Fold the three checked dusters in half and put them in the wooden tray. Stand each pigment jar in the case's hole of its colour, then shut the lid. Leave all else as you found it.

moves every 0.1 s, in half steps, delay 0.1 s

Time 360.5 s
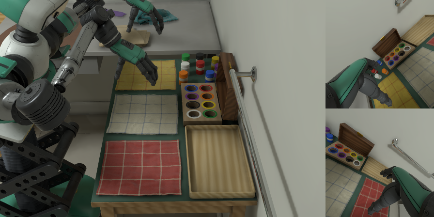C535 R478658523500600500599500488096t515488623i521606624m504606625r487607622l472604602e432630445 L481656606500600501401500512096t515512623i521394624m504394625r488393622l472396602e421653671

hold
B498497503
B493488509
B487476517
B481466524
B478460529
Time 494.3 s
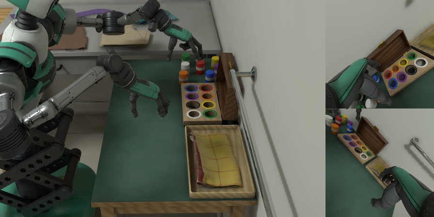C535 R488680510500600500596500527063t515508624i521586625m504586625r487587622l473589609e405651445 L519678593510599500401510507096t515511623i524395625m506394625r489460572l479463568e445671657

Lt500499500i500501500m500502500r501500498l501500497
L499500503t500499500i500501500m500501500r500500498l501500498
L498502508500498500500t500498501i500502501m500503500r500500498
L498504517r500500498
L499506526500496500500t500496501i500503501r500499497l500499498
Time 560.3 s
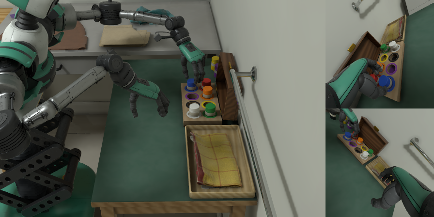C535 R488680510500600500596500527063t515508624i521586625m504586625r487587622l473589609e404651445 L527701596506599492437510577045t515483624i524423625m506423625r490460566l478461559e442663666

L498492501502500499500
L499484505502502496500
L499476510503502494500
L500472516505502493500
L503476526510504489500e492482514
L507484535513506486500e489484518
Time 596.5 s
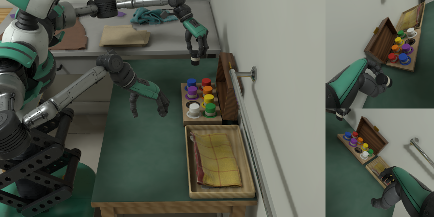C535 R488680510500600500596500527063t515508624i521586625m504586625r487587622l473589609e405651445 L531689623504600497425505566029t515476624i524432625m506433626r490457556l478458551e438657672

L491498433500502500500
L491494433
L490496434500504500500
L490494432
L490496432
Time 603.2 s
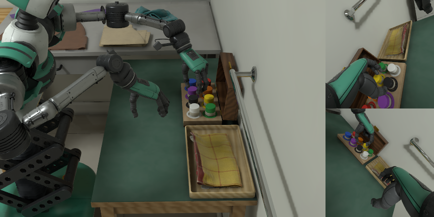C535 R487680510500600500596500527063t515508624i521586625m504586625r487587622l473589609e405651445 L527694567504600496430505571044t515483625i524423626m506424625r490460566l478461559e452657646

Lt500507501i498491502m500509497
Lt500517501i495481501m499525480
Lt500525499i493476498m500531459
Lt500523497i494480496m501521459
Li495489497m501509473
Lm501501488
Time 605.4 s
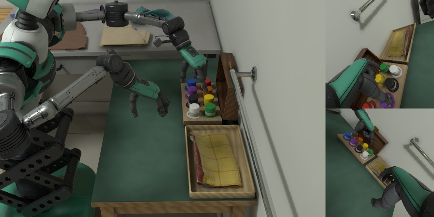C535 R488680510500600500596500527063t515508624i521586625m504586625r487587622l473589609e405651445 L528690568504600491425509566067t515508624i515397625m506456575r490460566l478461559e451657649

L505468509486486499500t500497500i500502500
L508470509486484499500t500499500i500501500
L508470509484482500500t500495501i500505501m500500499r500500499l501500499
L508470509484482500500t500498500i500502500m500500501r499500500l501500500
L509470511483482498500t500496500i500504500m500500501r499500500
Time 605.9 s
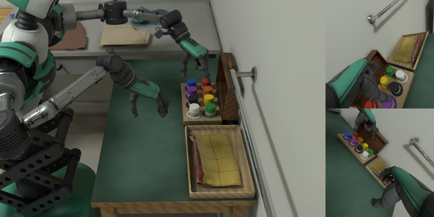C535 R488680510500600500596500527063t515508624i521586625m504586625r487587622l473589609e405651445 L530682570507597478417518552058t515503625i515405626m506456573r490460566l479461559e449656653

L509474508483482498500i500501499r500500501
L509478508483482498500t500495499i500505499
L509480508484482500500
L512482509484480500500t500494500i500505500e495496512
L514482508483480498500t500494500i500506500
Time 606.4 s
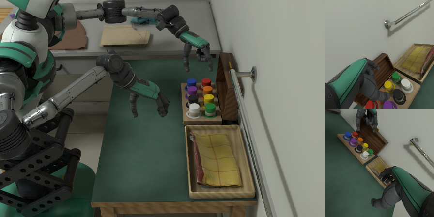C535 R488680510500600500596500527063t515508624i521586625m504586625r487587622l473589609e405651445 L532676572513593466409525534049t515497624i515410625m506456575r490460566l479461559e448657657

L516484507481482499500t500494500i500506500
L517484506481482499500t500495500i500506500
L519486505483482498500t500495500i500506500
L519486505483482498500t500495500i500505500
L519488505484480500500t500496500i500505500
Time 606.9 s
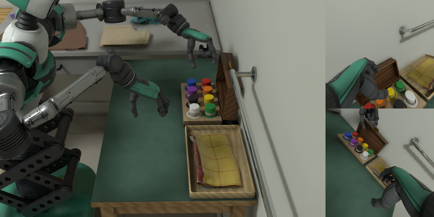C535 R488680510500600500596500527063t515508624i521586625m504586625r487587622l473589609e405651445 L537672573521586454406530514037t515489624i515419625m506456575r490460566l479461559e447658658

L522490506484480500500t500497500i500504500
L524492505483482498500t500497500i500505500
L525494506483482498500t500496500i500504500
L525496506483482498500t500494500i500505500
L525498506483480498500t500496500i500504500
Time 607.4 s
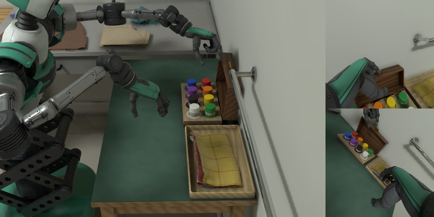C535 R488680510500600500596500527063t515508624i521586625m504586625r487587622l473589609e405651445 L544669574529579446405531493028t515484624i515426625m506456575r490460566l479461559e448661656

L526500505484482500500t500494500i500504500
L529500506486482499500t500496500i500504500
L529502506486484499500t500494500i500504500e504506486
L527502507487486498500t500496500i500504500e505504488
L525500506487488498500t500496500i500504500
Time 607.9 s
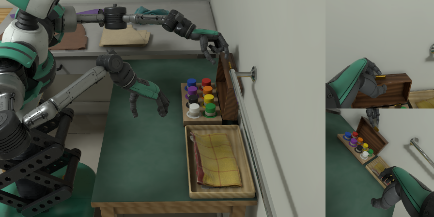C535 R488680510500600500596500527063t515508624i521586625m504586625r487587622l473589609e405651445 L552669576539570440408529474018t515476624i516431625m506456575r490460566l479461559e449663653

L522504506490488499500t500496500i500504500
L518502503493490500500t500496500i500504500
L511502503496494500500t500496500i500503500
L506500503497496499500t500499500
Lt500494498i500506498m500500498r500500498l500500499
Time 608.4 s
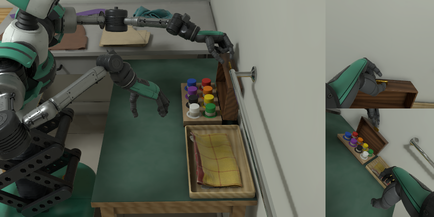C535 R488680510500600500596500527063t515508624i521586625m504586625r487587622l473589609e405651445 L557670577544566439410528465009t515471624i516437625m506456575r490460566l479461559e450665650

Lt500499500i500501500m500500499r500500499l500500501
Lt500496499i500504499l500499500
Lt501492498i501508498m500500498r500500498l500499498
Lt500500501i500499501m500500501r500500501l501500500
L503502498t500499500i500501500m500500501r500500501l500501500
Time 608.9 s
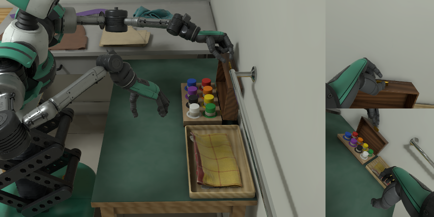C535 R488680510500600500596500527063t515508624i521586625m504586625r487587622l473589609e405651445 L557670577545566439411528464000t516464623i516444624m506456572r490460565l479460558e450665650

L505504497t499505502i499493502
L507508496
L509510495
L507514496
L504514495
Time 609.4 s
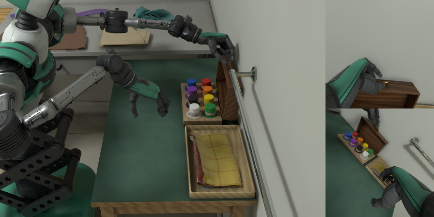C535 R488680510500600500596500527063t515508624i521586625m504586625r487587622l473589609e405651445 L559672576545566439411528465006t515468625i516438626m506456574r490460566l478461559e450666648

L502514499
L500512500
L498510501
L500508500
hold
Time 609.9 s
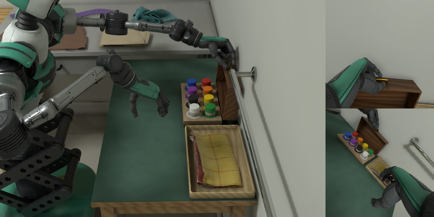C535 R487680510500600500596500527063t515508624i521586625m504586625r487587622l473589609e405651445 L559675576545566439411528465006t515468625i516438626m506456574r490460566l478461559e450667648

hold
hold
L500502500t499494500i501506500
hold
Li501506500
Lt498500500i500506500
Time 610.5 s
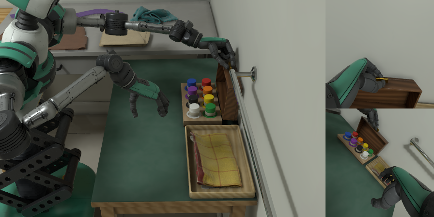C535 R487680510500600500596500527063t515508624i521586625m504586625r487587622l473589609e405651445 L559676576545566439411528465000t516464625i516443626m506456574r490460566l478461559e450668648

Lt499498499i500502499
Lt500494498i501506497m500500499r500500499
Lt500490497i502509496m500500497r500500497l501500497
hold
Lm500500497r500500497
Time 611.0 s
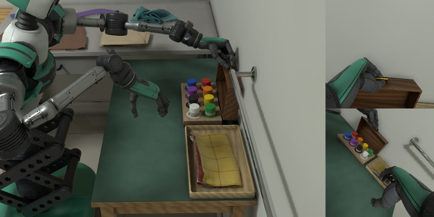C535 R487680510500600500596500527063t515508624i521586625m504586625r487587622l473589609e405651445 L559676576545566439411528465000t516463624i517444625m506456572r490460564l479461557e450668648

Lt499494498i500505498m500500497r500500497l501499497
Lt499496499i500504499m500500497
Lm500500497r500499498l500499498
hold
L498500501
L496500500499500498500
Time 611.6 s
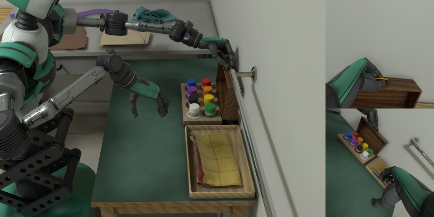C535 R487680510500600500596500527063t515508624i521586625m504586625r487587622l473589609e405651445 L559676576545566439411528465000t516463625i516444626m506456568r490459560l479460554e450668648

L491498501498502497500
L487498501500504496500
L482496501500506493500
L478496501499508491500
L473498502498510489500
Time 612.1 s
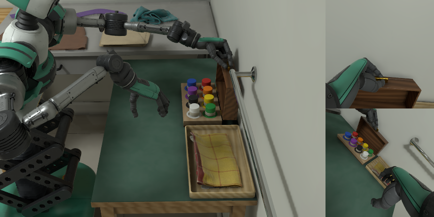C535 R488680510500600500596500527063t515508624i521586625m504586625r487587622l473589609e405651445 L556675576545564438411531467000t516462624i516443626m506456567r490459560l479460554e448670652

L471498503497510488500e483510531
L469500502499510487500
L468500500500512488500
L468502500500512488500
L469504502502512487500
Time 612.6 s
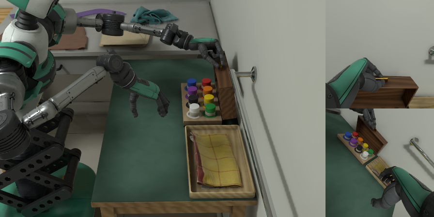C535 R487680510500600500596500527063t515508624i521586625m504586625r487587622l473589609e404651445 L549675576546558433412541476000t515462624i516444626m506456567r490459560l479460554e443673659

L469506502502512487500
L469506502502512487500
L470508501502510487500t501497499i501506498l500500501
L470508501504510486500t501496498i501507497l500499500
L470510501504510486500t501497499i501505498
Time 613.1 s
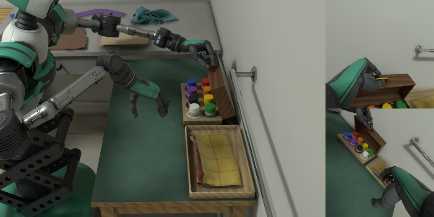C535 R487680510500600500596500527063t515508624i521586625m504586625r487587622l473589609e404651445 L541677576546555430416552485000t516462624i516444626m506456567r490459560l479460554e438678665

L470510501504510486500i500504499
L473510502503510489500
L475510501503510489500l500501501
L478510501504508491500
L482510501504506491500
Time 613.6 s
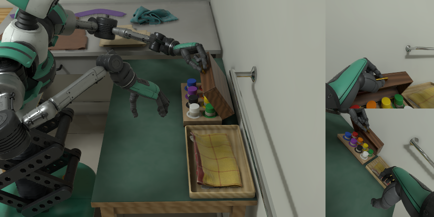C535 R487680510500600500596500527063t515508624i521586625m504586625r487587622l473589609e405651445 L534679576545552428421561495000t516462624i516444626m506456567r490459560l478460554e434682668

L488508500503506494500
L491506501
L496504500501502497500
hold
L500500500500500500500
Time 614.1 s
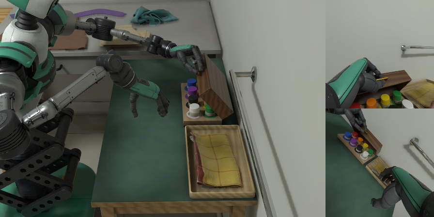C535 R487680510500600500596500527063t515508624i521586625m504586625r487587622l473589609e405651445 L531681576545552427424565499000t516462624i516444626m506456567r490459560l478460555e432683669

hold
hold
L498500501
L496502500501502497500
L493504500
L491506501501504495500
